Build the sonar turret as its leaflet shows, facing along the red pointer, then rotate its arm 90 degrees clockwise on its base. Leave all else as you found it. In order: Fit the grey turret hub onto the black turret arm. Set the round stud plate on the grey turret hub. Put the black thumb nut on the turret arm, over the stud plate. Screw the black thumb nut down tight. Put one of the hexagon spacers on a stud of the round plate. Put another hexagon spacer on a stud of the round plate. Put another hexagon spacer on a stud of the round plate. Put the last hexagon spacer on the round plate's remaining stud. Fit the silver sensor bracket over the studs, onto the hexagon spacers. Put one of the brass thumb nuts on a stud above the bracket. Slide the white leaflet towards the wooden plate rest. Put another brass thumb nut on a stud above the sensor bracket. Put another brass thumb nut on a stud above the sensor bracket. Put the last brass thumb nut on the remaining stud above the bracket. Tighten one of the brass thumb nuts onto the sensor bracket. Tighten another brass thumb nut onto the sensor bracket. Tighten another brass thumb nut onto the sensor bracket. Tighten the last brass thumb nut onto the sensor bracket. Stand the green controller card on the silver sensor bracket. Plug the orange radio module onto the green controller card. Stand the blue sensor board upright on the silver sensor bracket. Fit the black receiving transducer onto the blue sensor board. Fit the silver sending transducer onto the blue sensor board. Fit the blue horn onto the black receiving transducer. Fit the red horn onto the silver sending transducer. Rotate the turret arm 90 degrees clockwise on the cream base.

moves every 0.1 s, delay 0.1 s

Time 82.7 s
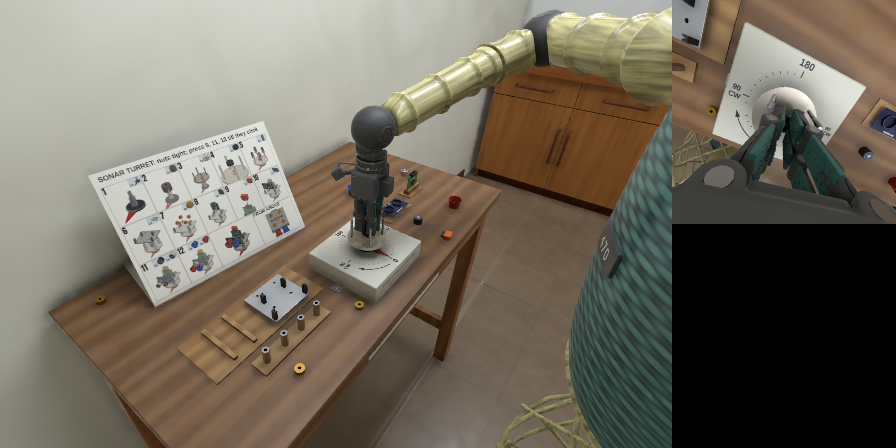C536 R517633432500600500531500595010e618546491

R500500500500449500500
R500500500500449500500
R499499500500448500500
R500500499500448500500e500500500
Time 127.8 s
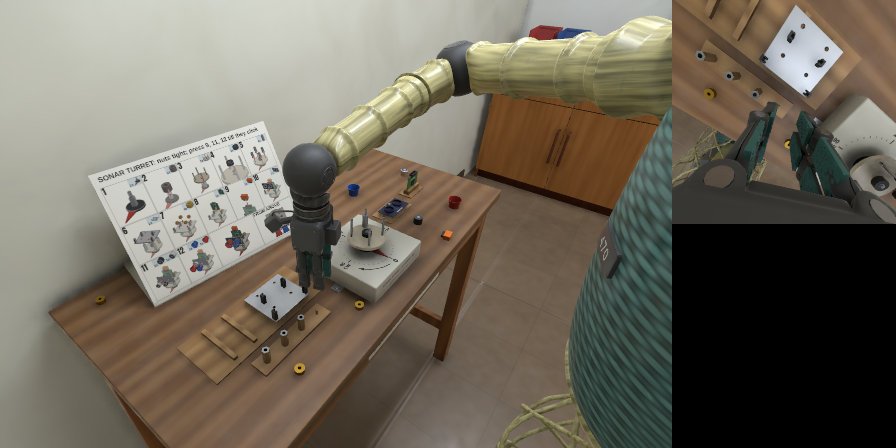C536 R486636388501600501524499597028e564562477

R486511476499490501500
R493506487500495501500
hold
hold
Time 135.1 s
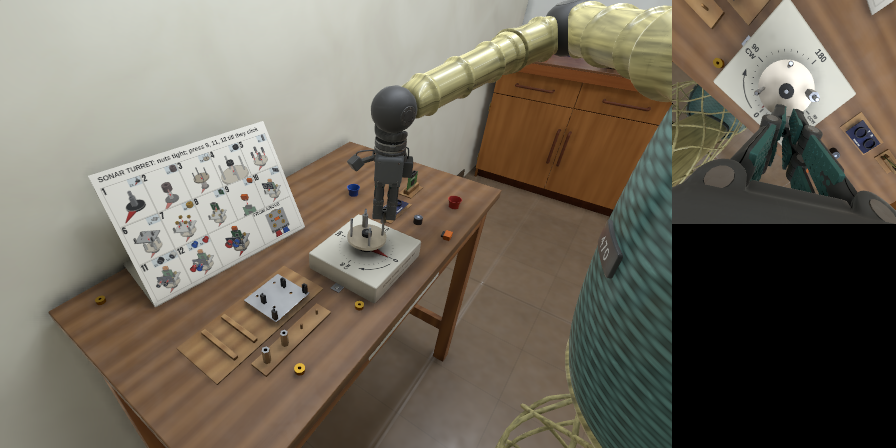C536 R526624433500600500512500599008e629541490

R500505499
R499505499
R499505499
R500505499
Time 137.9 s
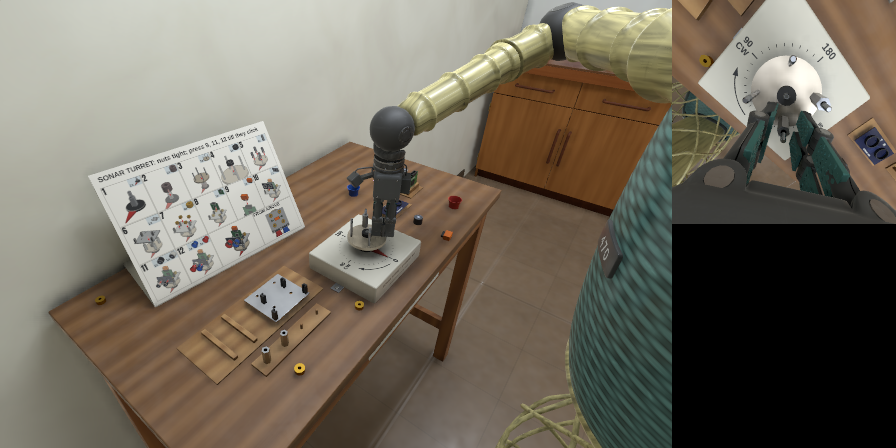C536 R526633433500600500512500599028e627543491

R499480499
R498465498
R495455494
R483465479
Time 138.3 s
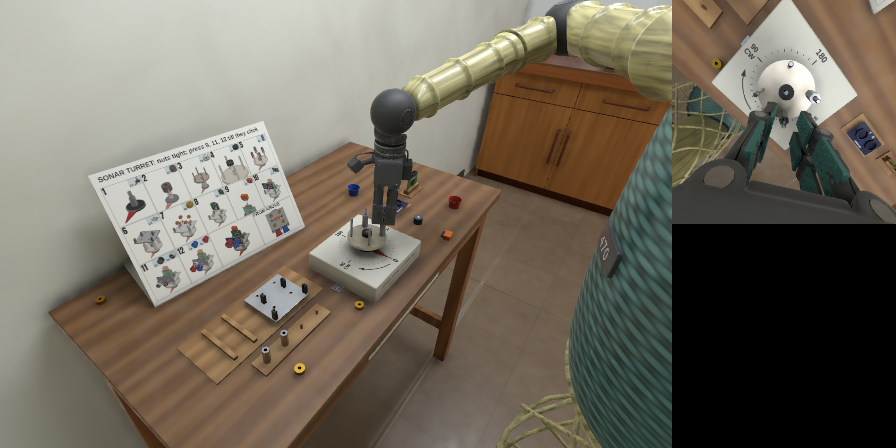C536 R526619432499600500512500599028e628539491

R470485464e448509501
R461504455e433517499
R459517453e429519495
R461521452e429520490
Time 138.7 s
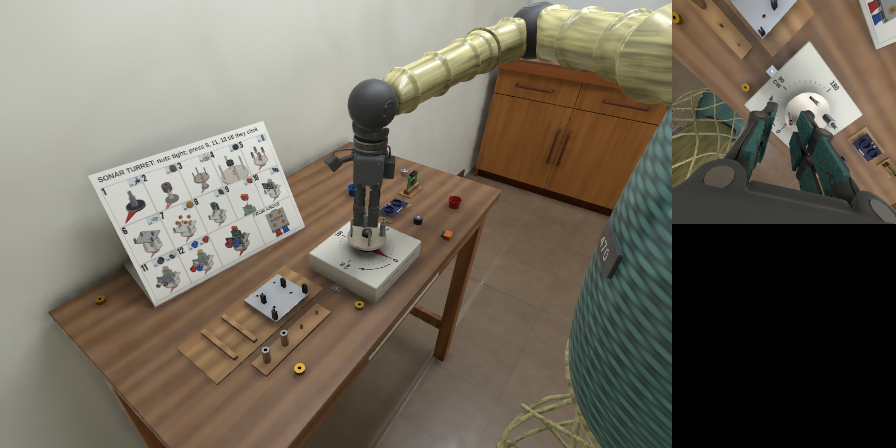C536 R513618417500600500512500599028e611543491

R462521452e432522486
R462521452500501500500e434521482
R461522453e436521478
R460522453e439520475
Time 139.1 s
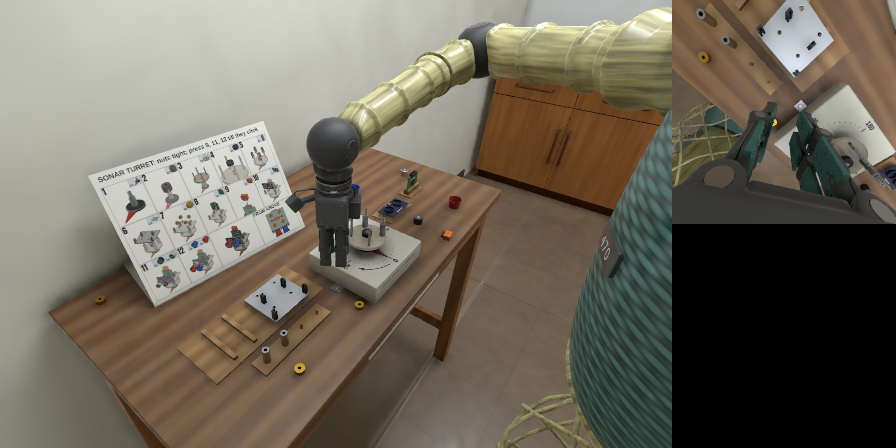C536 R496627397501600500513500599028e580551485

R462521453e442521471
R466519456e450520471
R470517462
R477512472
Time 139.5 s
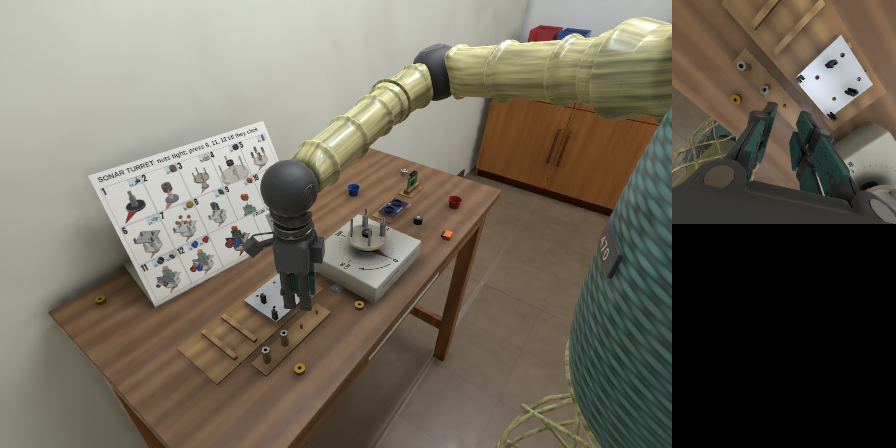C536 R479637376501600500513500599028e551562471

R485508482
R493504491
hold
hold
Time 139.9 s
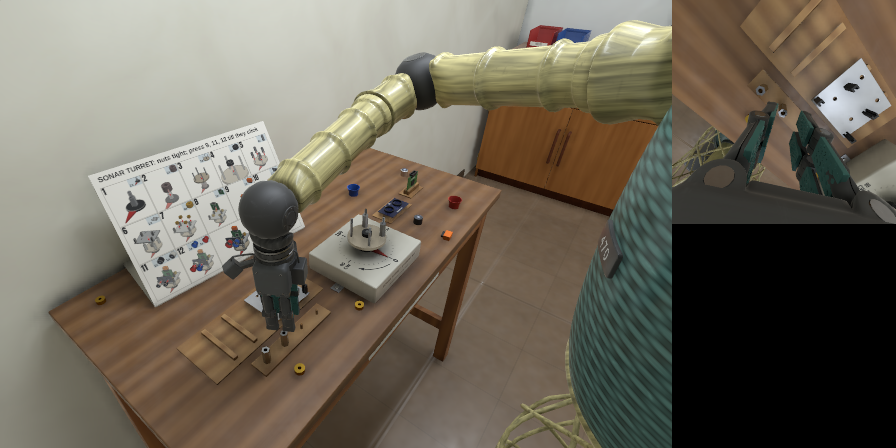C536 R475639371501600500513500599028e545563467

hold
R498509498500501501505
R496518496
R497524497500500500500e498514494
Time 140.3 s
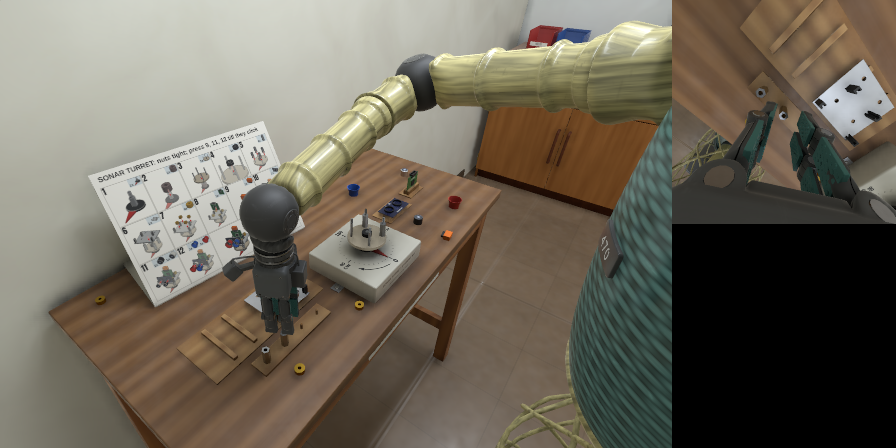C536 R474643371500600500514500599033e544565466

R498525498500500500497e500515495
R500522499e501512496
R500515499
R500508499
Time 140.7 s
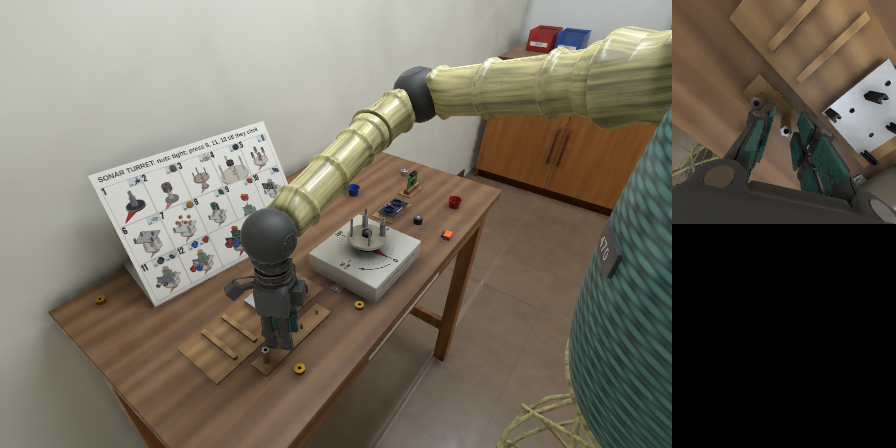C536 R473651370500600500514500599030e544569464

hold
hold
hold
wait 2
R500500500500500500470
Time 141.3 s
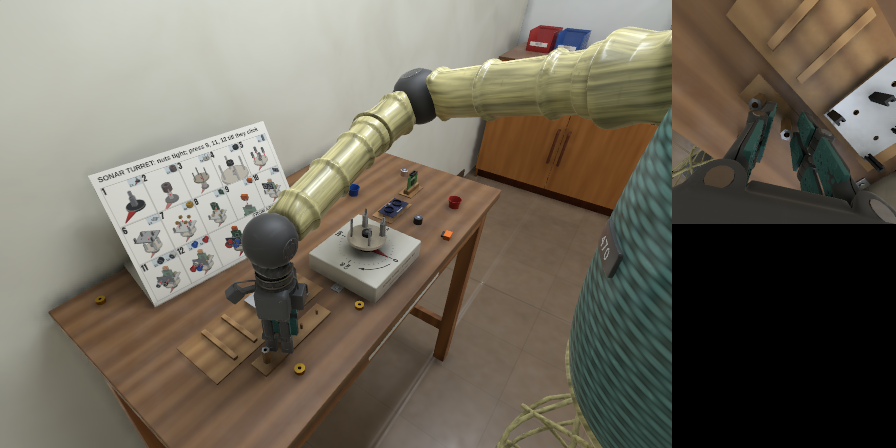C536 R473652370500600500514500599030e544570464

hold
hold
hold
hold
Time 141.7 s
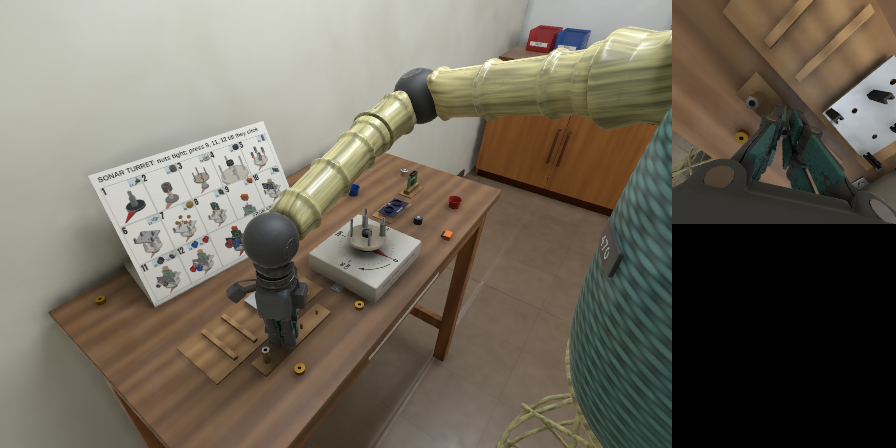C536 R474653371500600500514500599008e545570464

hold
R499493497
R499483497
R500469499
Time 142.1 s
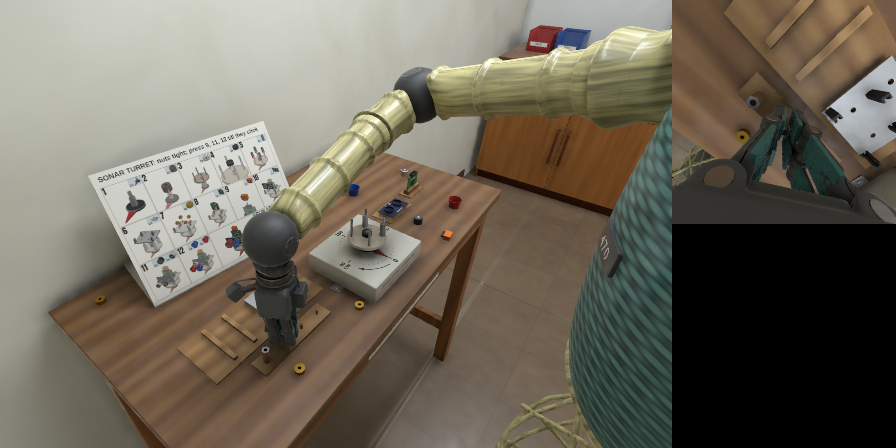C536 R474650371500600501514499599008e544568465

R502455504e505480510
R510452518e517478518
R520459535
R527470548
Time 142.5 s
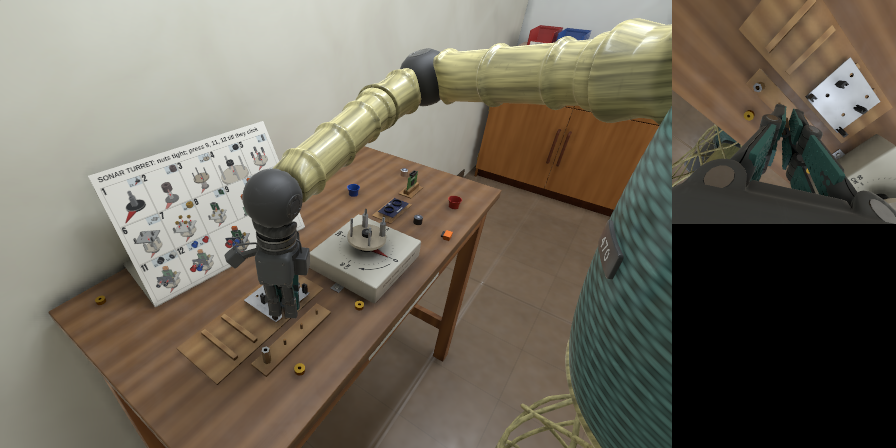C536 R478631378499600500514500599008e552559472

R530478555e556480532
R531482557e561481530
R531483557e562481526
R531483556e563481522
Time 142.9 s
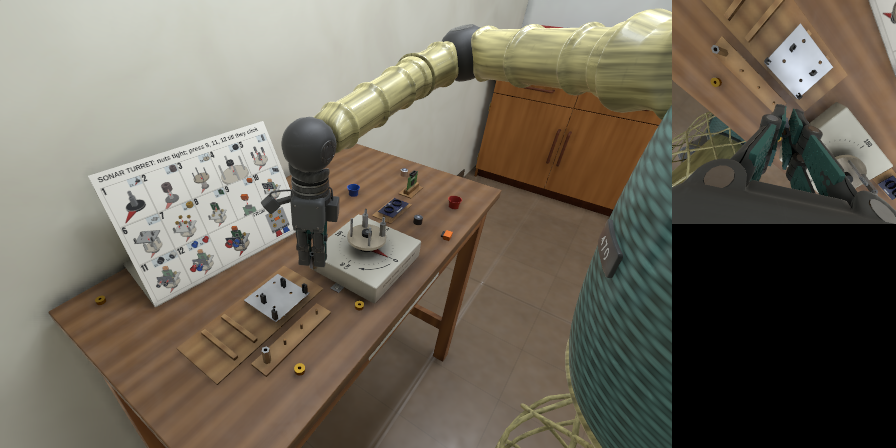C536 R491622402499600500514500599008e577550485

R531483556e562482517
R529484552e559483513
R526487546e553486509
R521491536e541489505
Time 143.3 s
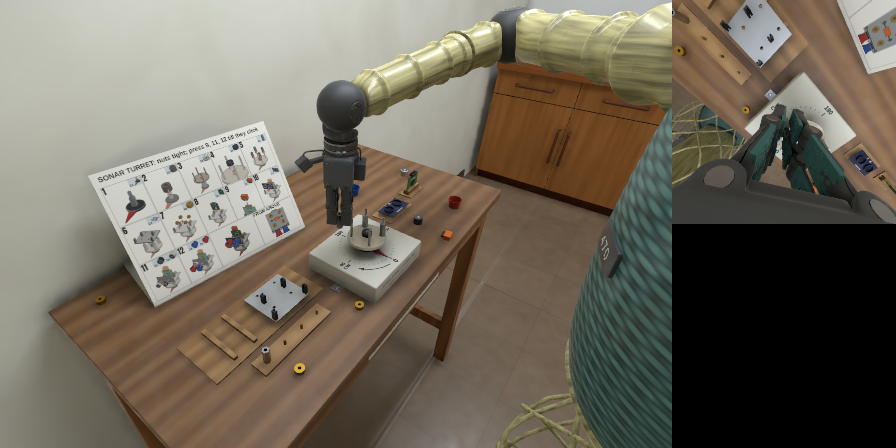C536 R502616422499600500514501599008e598544490

R515497525e527494502
R508502514
R503507506
R501507501
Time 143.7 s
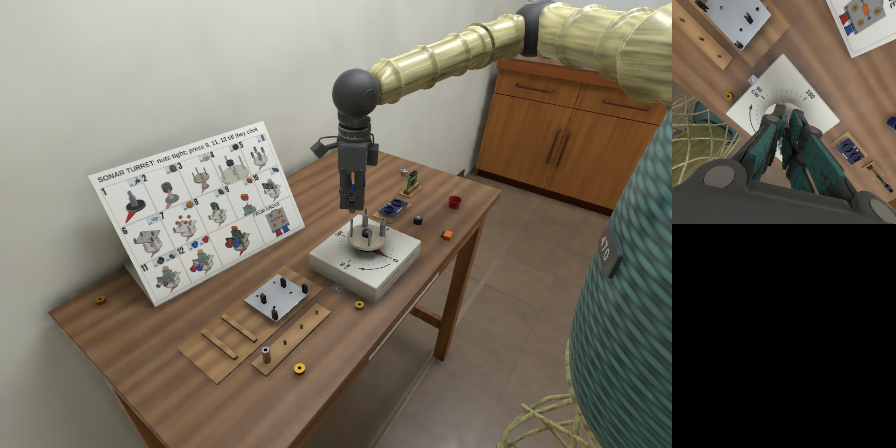C536 R508616432500600500514500599008e611541491

R500506499
R500504499
R500503499
R500502500
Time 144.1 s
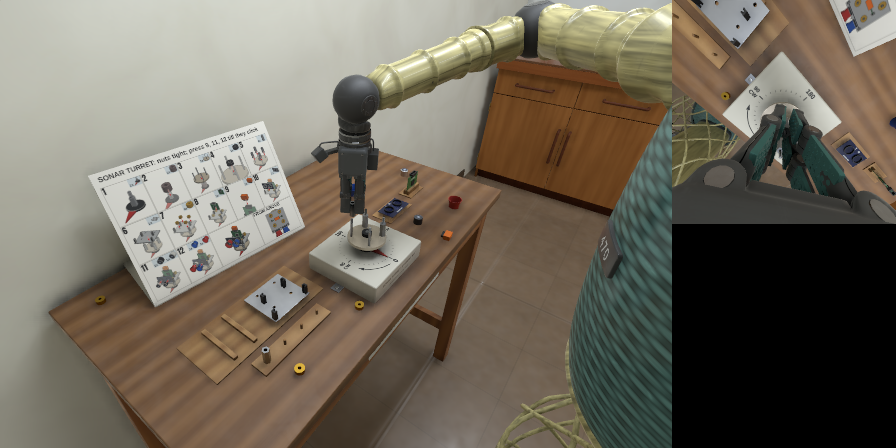C536 R508619432500600500514500599008e611542491

hold
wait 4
R499500499
R499501498
R499502498
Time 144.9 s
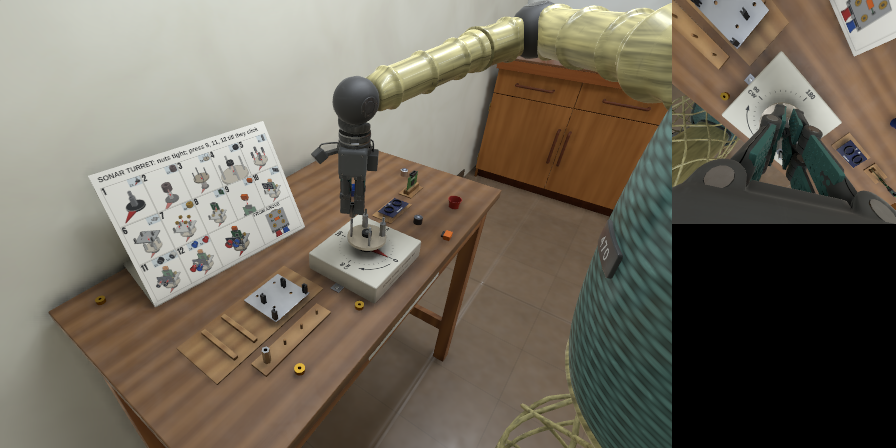C536 R508619432500600500514500599008e611542491

R500504499
R500504500
R500503500
R501501499
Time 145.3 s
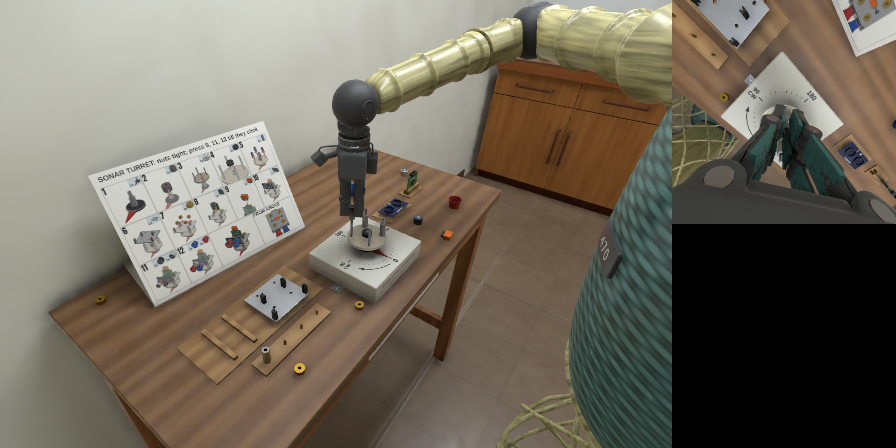C536 R508621432500600500514500599008e610543491

R500501499
R499500498
R499500499
R500500500
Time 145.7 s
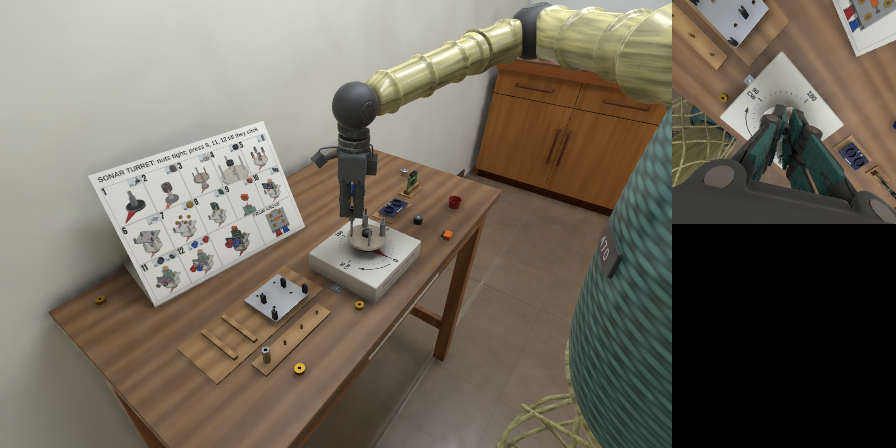C536 R508621432500600500514500599008e610543491

R500501500
R501502499
R500503499
R500505499
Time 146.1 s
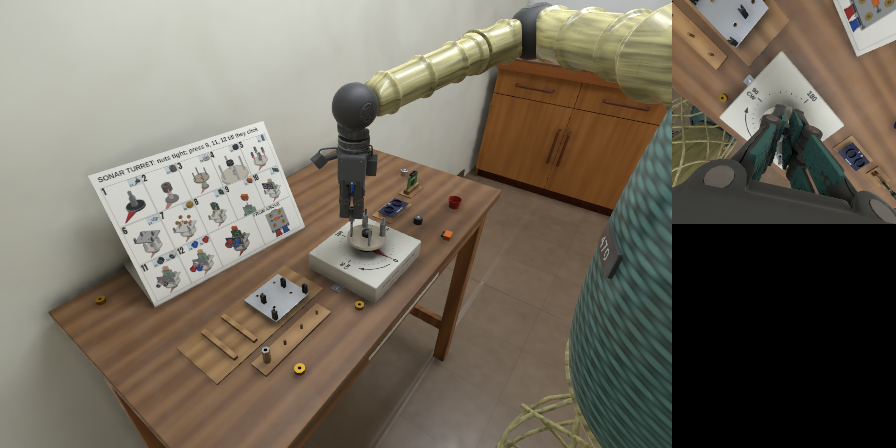C536 R508622432500600500514500599008e610543491

R500505499
R500505499
R500505499
R500505499
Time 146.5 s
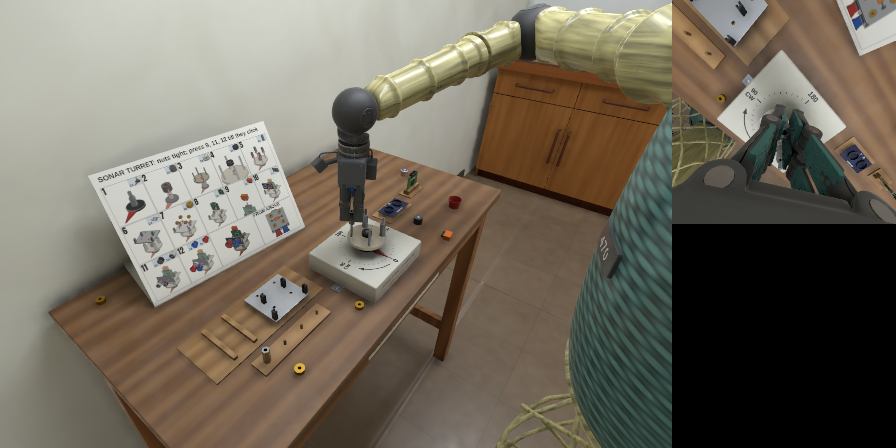C536 R508624432500600500514500599008e610544491

R500505499
R500505499
R500505499
R500506499
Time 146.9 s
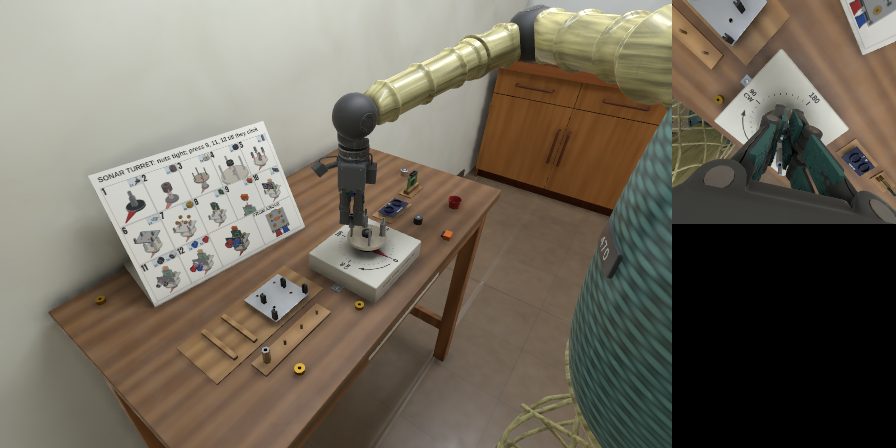C536 R508627432500600500514500599008e610544491

R500506499
R500505499
R500505499
R500505499
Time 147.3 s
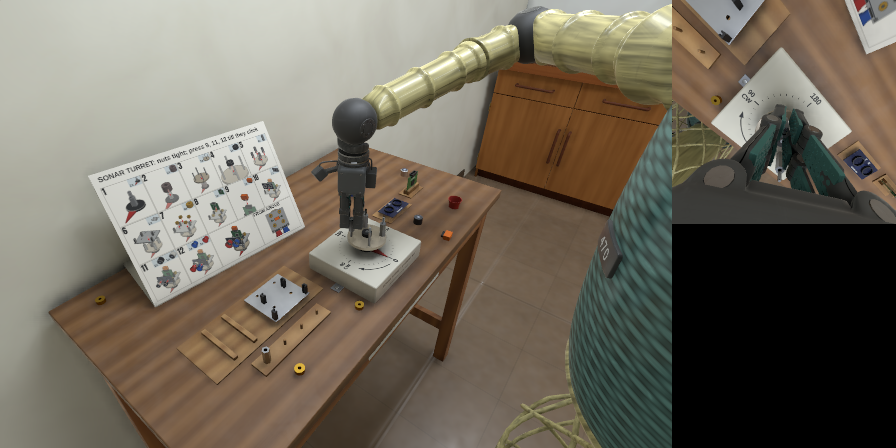C536 R508629432500600500514500599008e609545491

R500505499
R500505499e499505499
R500505499e499505499
R500506499e499505499
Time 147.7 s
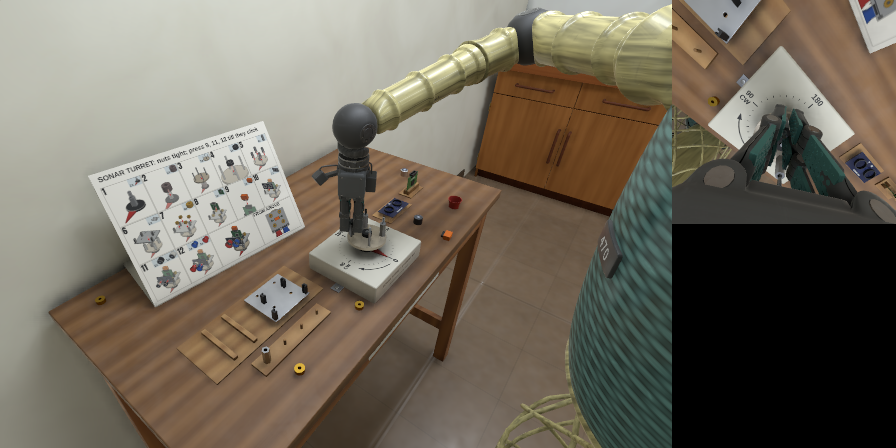C536 R508632432500600500514500599008e609546491

R500506499e498503499
R500505499
R500504499
hold
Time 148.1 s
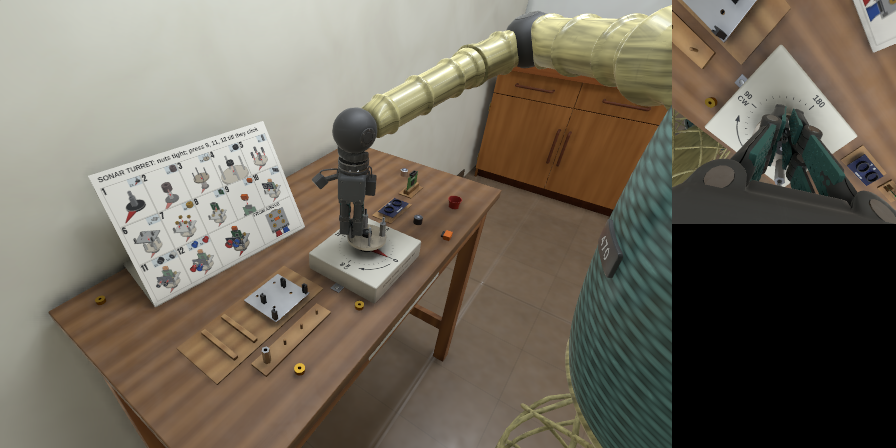C536 R508633432500600500514500599008e609547491

hold
R499500499
hold
hold
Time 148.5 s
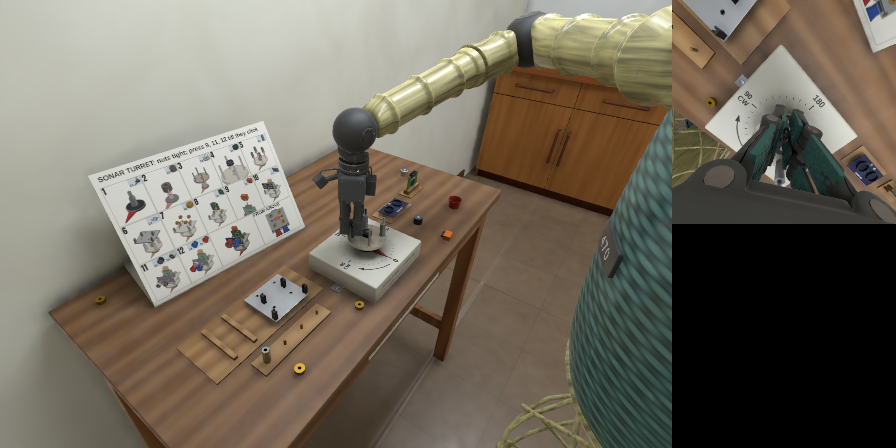C536 R508633432500600500514500599008e609547491

R500500499
hold
hold
R500500499500500500520
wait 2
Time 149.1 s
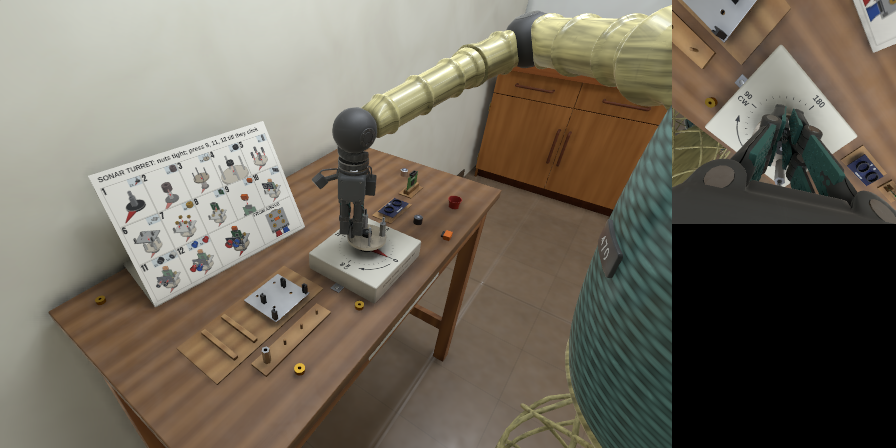C536 R508633432500600500514500599008e609547491

hold
R500495499
R500486499
R499473499
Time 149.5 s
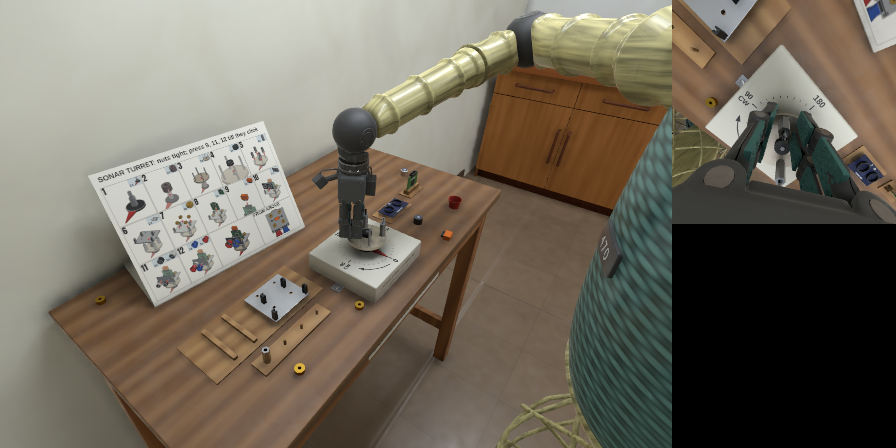C536 R508632431500600500514500599028e609546491

R498459497
R492459486
R481474467e466502497
R472494453
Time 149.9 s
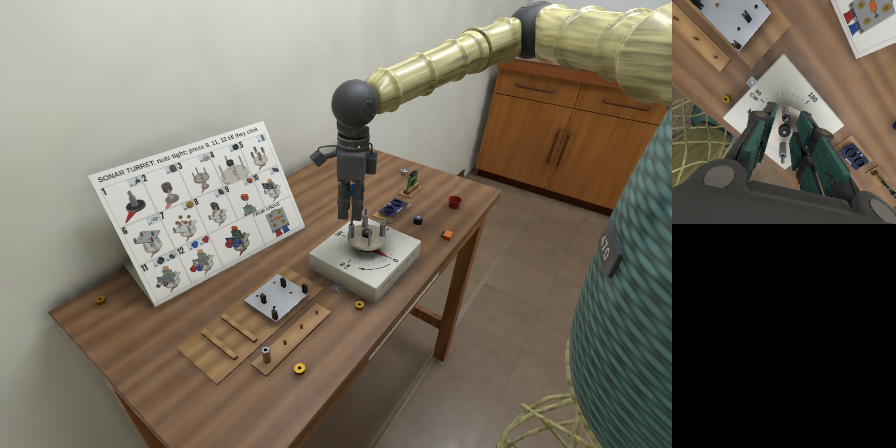C536 R507618429499600500514500599028e608542491

R469510447500500499500
R469519447
R471520448e441520482
R471520448e442521478
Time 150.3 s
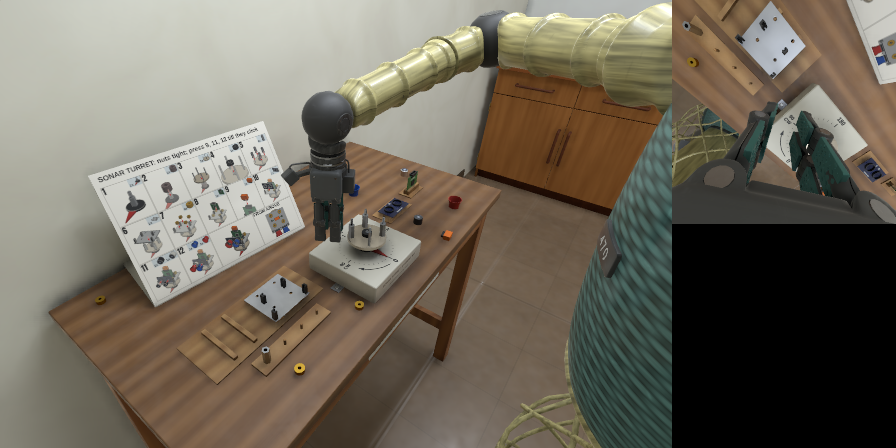C536 R494620408500600500514500599028e583547487

R470521447e444523475
R469522446
R470522446
R471520449e451519467
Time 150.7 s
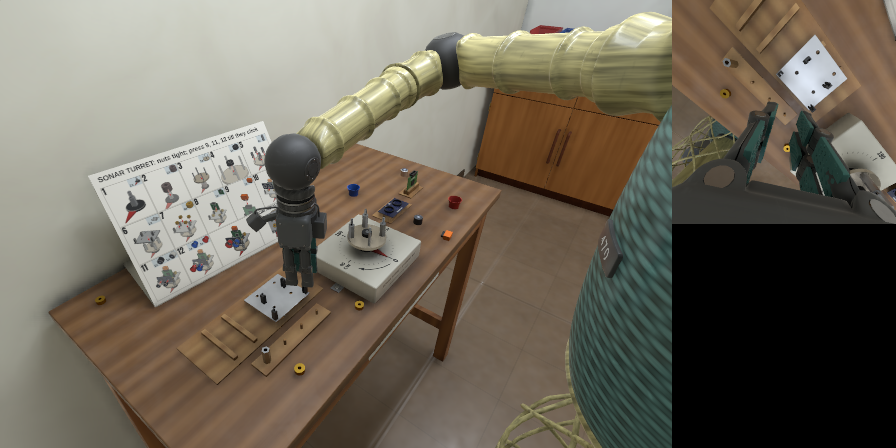C536 R481629386501600500514500599028e558556476

R474518454e458518468
R479515463500501501500e468515473
R485510474e479511481
R491506485
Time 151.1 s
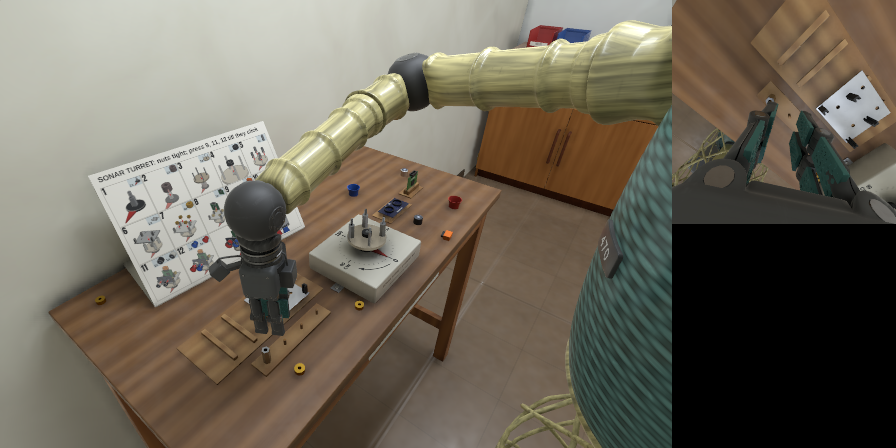C536 R469638365501600501515499599028e537564461

hold
R500500499
hold
hold
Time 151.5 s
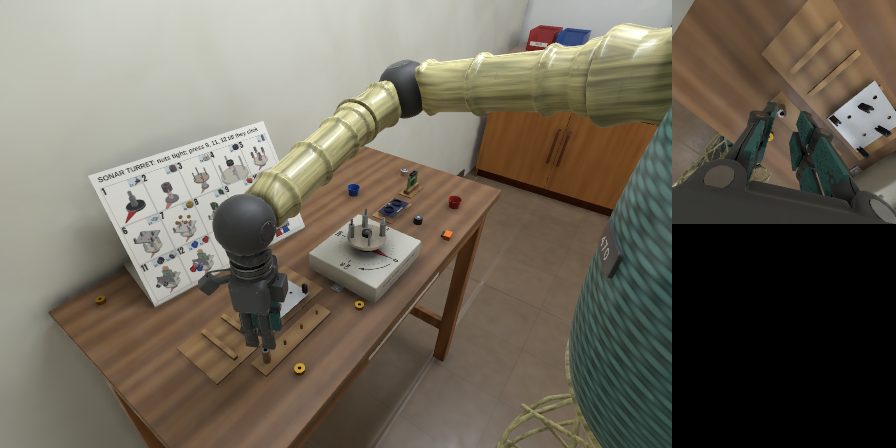C536 R467639362500600500515500599028e536565460

R499509498500499500505
R498518497
R498524497
R498525498499500500497
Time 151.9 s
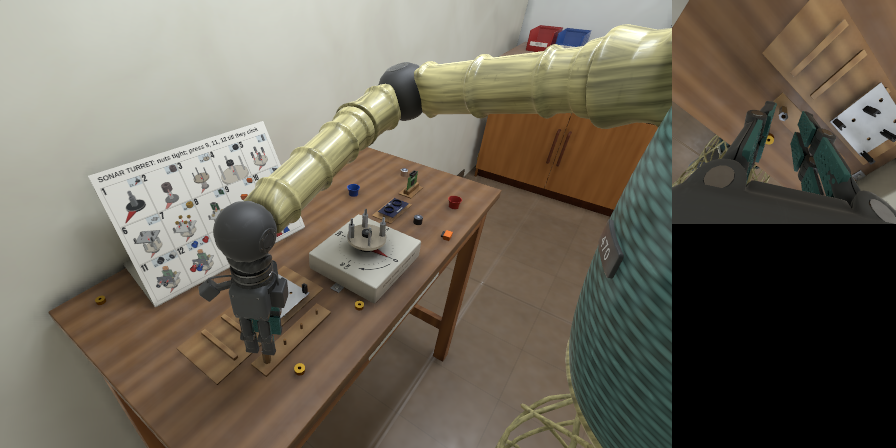C536 R467643362500600500514500599033e535567459

R500521499
R500515500
R500508500
hold
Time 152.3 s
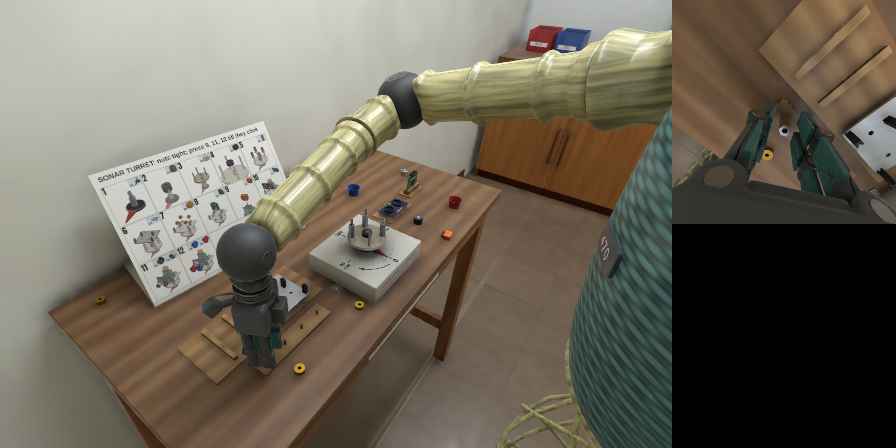C536 R466652361500600500514500599030e535570457

hold
hold
R500499500500500500470
Re501502500
hold
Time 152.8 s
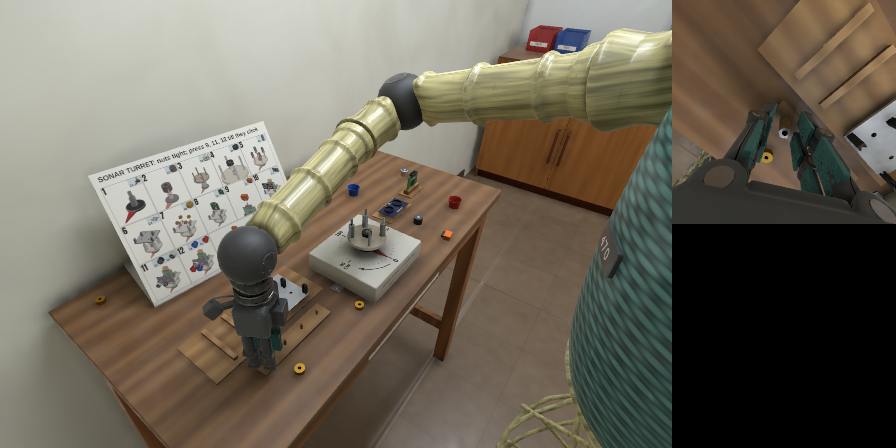C536 R466652361500600500514500599024e536571457

hold
R500500499
hold
R500495499
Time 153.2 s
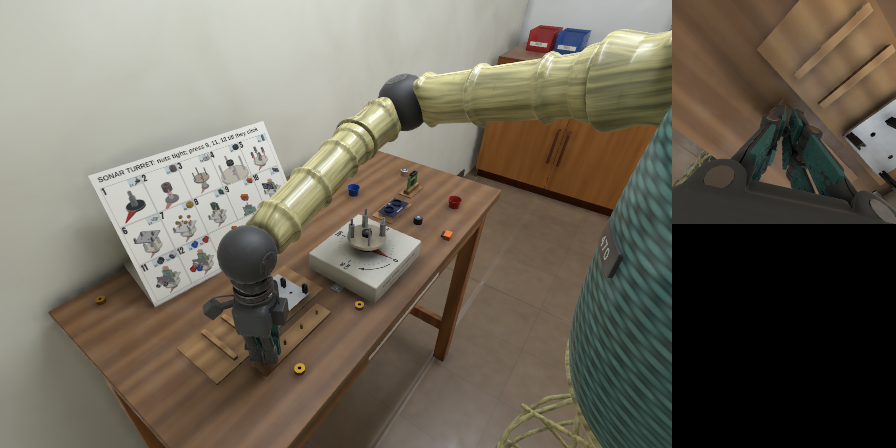C536 R466652362500600500514500599008e536571457

R500485499
R501471501
R504458504e503482509
R512455514e513479518
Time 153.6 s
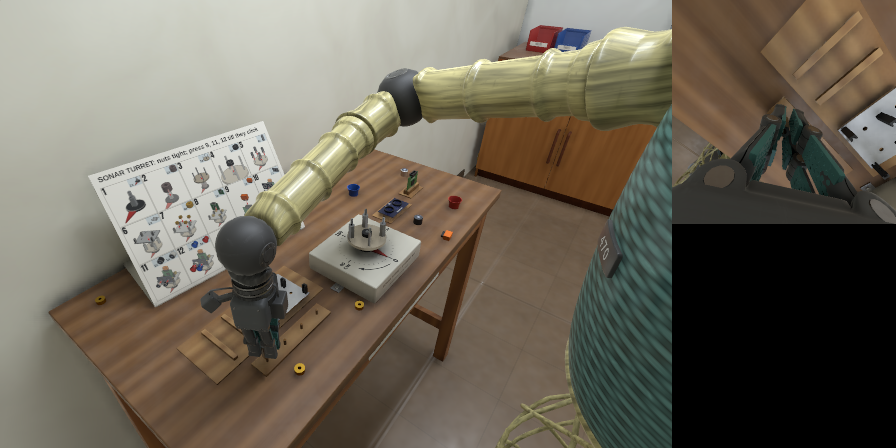C536 R467646362500600500514500599008e535568458

R523461530e527478527
R532470542e541479534
R538480548e551482536
R541486548e556485534
